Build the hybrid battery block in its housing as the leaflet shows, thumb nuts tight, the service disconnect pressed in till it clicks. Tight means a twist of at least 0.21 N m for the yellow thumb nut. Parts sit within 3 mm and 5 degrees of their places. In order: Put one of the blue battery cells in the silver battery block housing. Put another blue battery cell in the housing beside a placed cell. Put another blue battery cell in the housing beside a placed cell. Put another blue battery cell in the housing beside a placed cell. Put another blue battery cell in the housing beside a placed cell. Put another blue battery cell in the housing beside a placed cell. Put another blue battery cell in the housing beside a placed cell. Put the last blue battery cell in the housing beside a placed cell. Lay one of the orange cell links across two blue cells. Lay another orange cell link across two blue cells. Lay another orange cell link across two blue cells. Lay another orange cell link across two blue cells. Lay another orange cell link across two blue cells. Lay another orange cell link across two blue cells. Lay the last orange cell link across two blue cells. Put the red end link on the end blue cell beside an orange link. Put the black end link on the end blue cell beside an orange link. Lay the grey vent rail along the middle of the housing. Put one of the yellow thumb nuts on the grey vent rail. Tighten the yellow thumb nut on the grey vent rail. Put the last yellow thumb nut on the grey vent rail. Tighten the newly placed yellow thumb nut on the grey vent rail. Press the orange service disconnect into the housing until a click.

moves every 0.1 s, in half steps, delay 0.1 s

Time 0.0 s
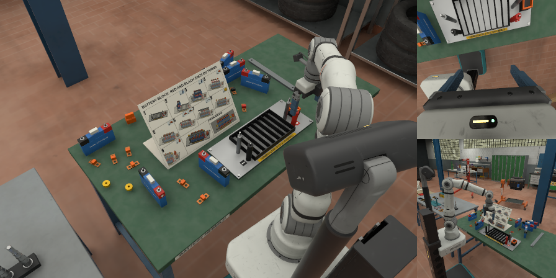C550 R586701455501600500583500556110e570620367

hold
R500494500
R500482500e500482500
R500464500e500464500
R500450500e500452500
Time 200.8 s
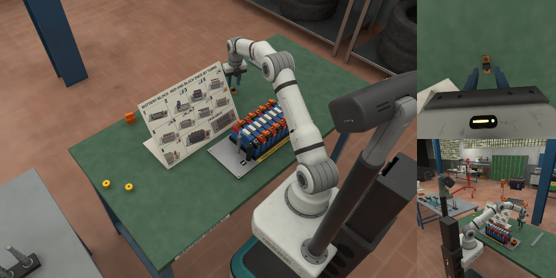C550 R533771568500600500595500531036e563681486

R500538500
R500528500
R502514500
R502504500
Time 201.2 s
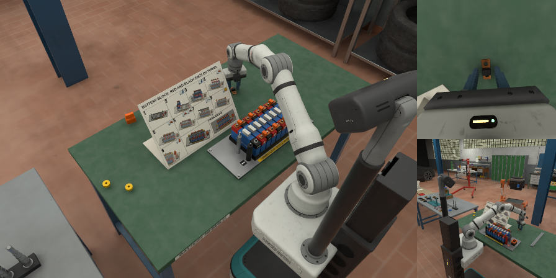C550 R533779568500600500595500531036e562685487

hold
hold
R500500500500500502474
hold
hold
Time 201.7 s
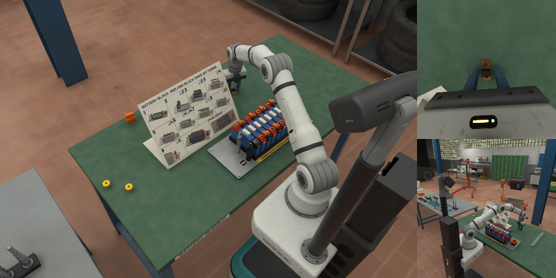C550 R533780568500600500595500531036e562685487

hold
hold
hold
hold
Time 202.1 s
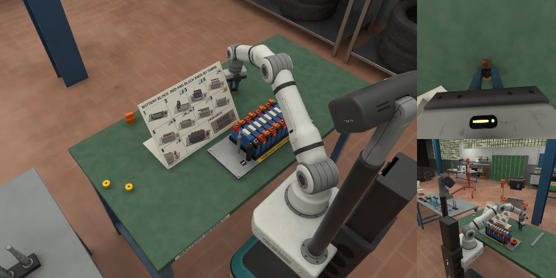C550 R533780568500600500595500531019e562684487

hold
R500484500
R500466498
R504434491500504500500
R509414476498508500500
R521398451500516500500
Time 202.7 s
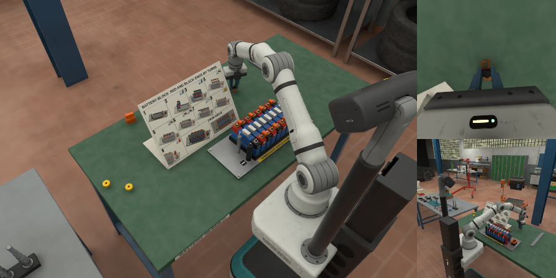C550 R533774567500600500595500530019e563681486

R531400422500526498500
R540414394500534498500
R541432378498538500500
R534450365498542500500
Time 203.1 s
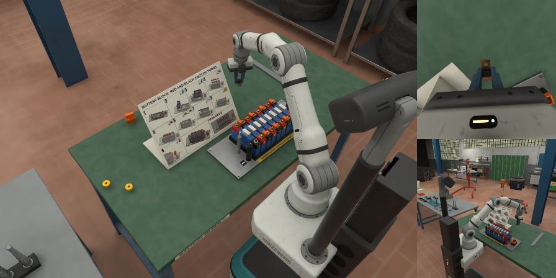C550 R538754554500600501599500515019e568662472

R527460358498544500500
R517470352498546498500
R513476349498546498500
R506482348498546498500
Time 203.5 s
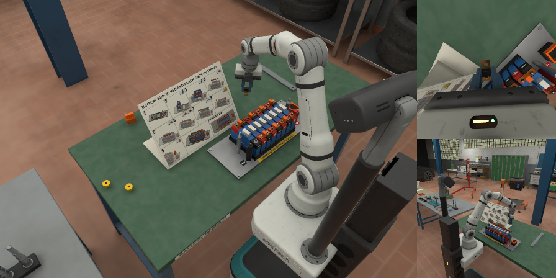C550 R544746526500600501599501485019e575644449

R504486348498546500500
R502488349496546501500
R502492349498546500500
R503496351498546500500
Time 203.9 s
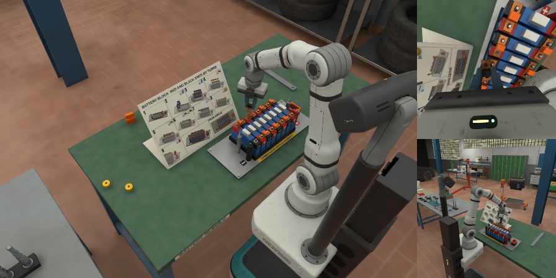C550 R545743496500600501589500455019e582635425

R502500357498544500500
R502508377498538500500
R501516402498530500500
R502524436496520501500
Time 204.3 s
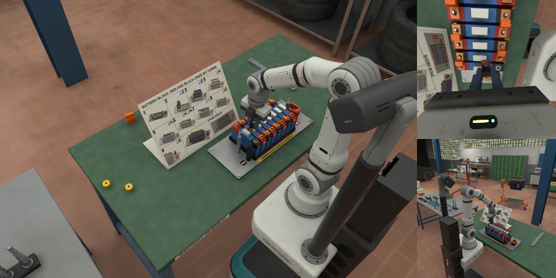C550 R545743468500600501572501431019e592633406

R501526465498510500500
R499524486498504500500
R499518496
hold
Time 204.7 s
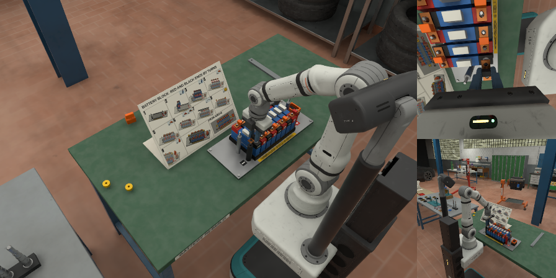C550 R545748459500600500565500424019e595633403

hold
R500500500
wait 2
R500502500
R498506500
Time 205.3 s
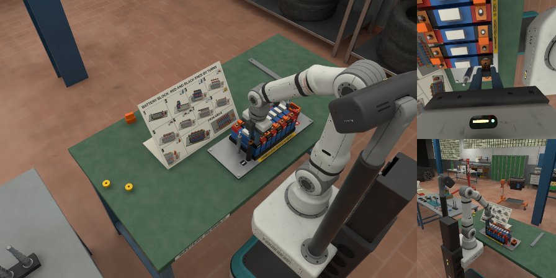C550 R545749459500600500565500424019e594633404

R498508500
R498510500
R500510500
R500512500
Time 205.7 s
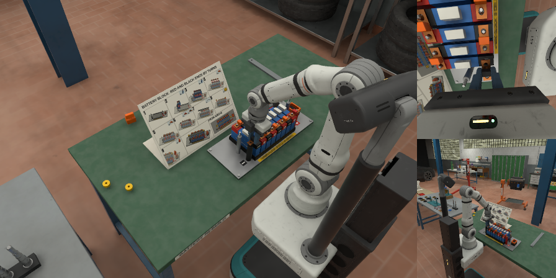C550 R545750459500600500565500424019e593633405

R500512500
R500512500
R500512500
hold
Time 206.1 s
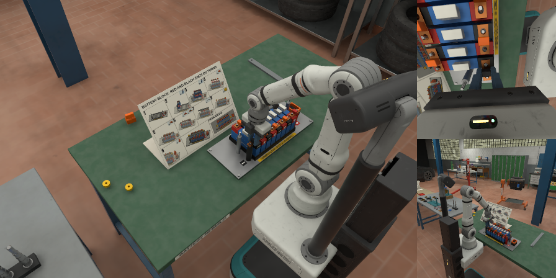C550 R545753459500600500565500424019e591633407

hold
R500500500
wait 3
R500500500500500500514
R500500500500500500509
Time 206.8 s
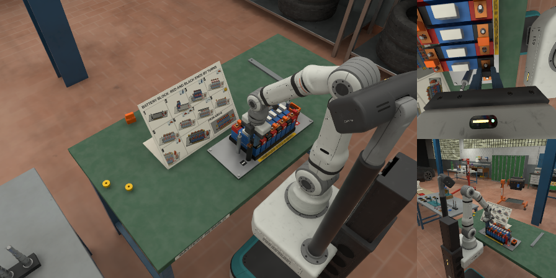C550 R545753459500600500565500424023e591633407

R500502500
hold
hold
hold
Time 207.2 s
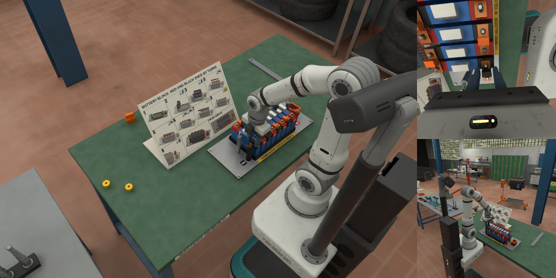C550 R545754459500600500565500424028e591633407

R500486500
R500470502
R501450506500502500500
R505440513500504500500
R511446543502514502500
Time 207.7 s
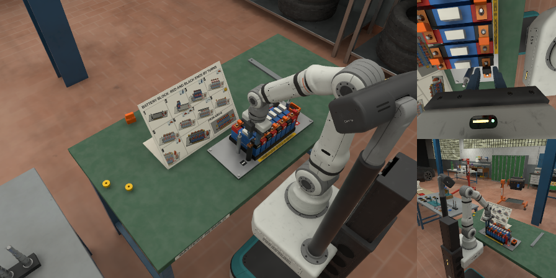C550 R545748459500600500565500424028e594633404

R521462573502524502518
R529482604502534502500
R533492624503540504500
R537502635505544503500
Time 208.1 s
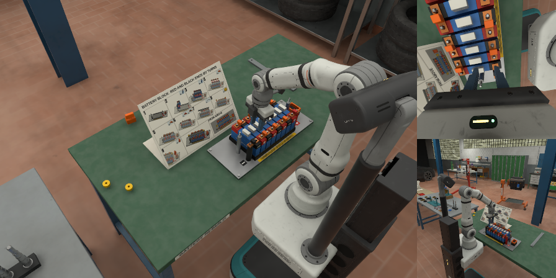C550 R549740472498600501553502415040e593633405

R540506641505544503500
R538512641505546505500
R538514641503546505500
R540516641503546505500
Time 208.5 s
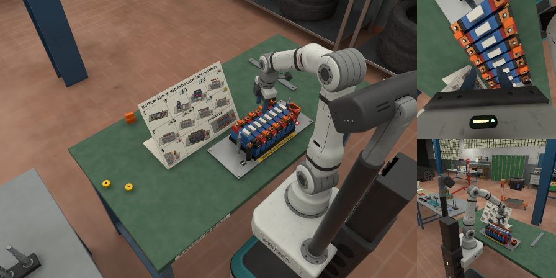C550 R557741500496600504525505403046e587634422

R540518641503544505500
R540520641505544505500
R538522641504546507500
R538524641504546507500
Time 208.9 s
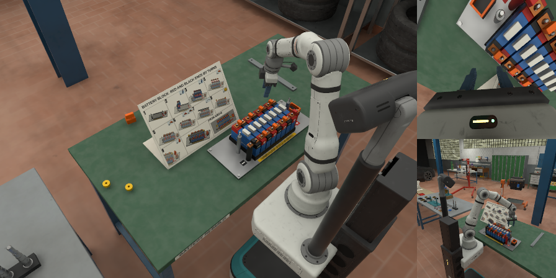C550 R565744527493600507494507400046e585641443

R538524641504546507500
R538526639504544507500
R538530639502544508500
R538534639502544508500
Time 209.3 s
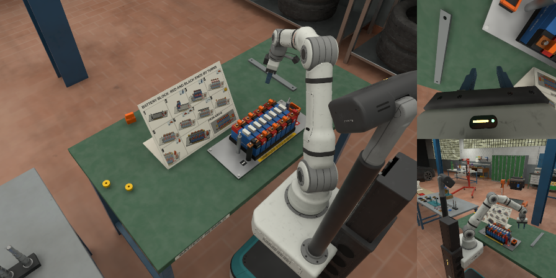C550 R573748555491599511463506407046e587652464

R538538637502544510500
R535544632502542510500
R533550624502540510500
R527552605502532508500
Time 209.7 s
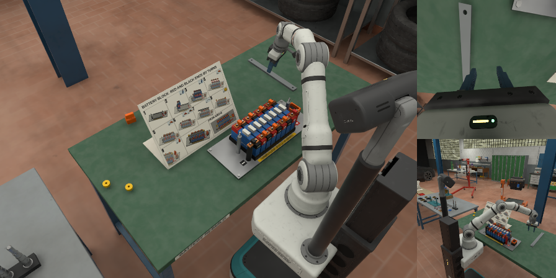C550 R581755582488598513437503422046e590672485

R520552582501526506500
R513544553501516504500
R506538529500510502500
R503526514
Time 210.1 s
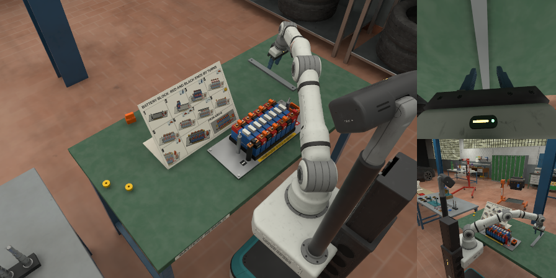C550 R585765599487598515424500435046e593694498

R501518506
R500510502
hold
hold
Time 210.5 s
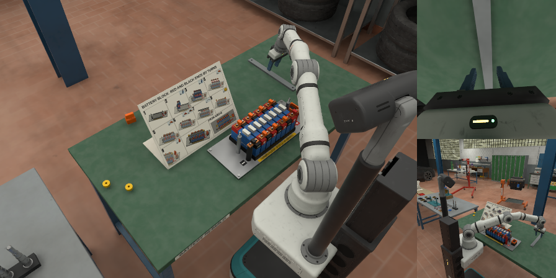C550 R586769601487598516423500437046e593699499

hold
hold
R498514500500502500500
R498530498
R498544498500502500500
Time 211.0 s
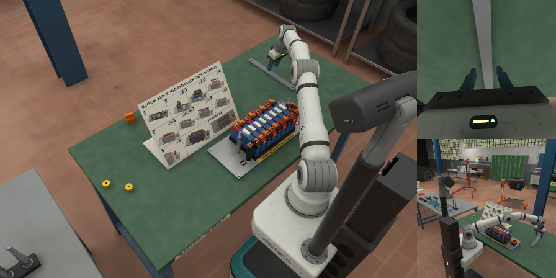C550 R586770601487598516422500437046e593699499

R498544500
R500534500
R500522500
R500508500
